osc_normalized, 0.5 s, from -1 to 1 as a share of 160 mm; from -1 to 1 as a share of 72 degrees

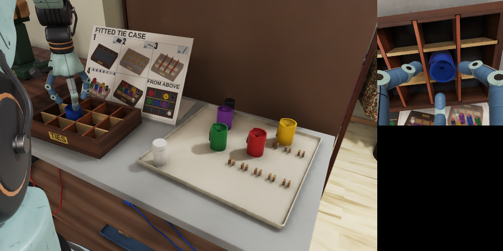R 433 409 99, -1 2 -100, 54 84 2, 61, tips 0 -39 146, 33 19 146, -33 19 146. Base. Camera -65 -249 488, 75 40 -53, 48 -88 1

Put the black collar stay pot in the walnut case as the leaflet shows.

[0.243, -0.524, 0.183, -0.007, -0.025, 0.057, 0.15, 0.000, 0.000, 0.000, 0.000, 0.000, 0.000, 0.000, 0.000, 0.000, 0.000, 0.000, 0.000]
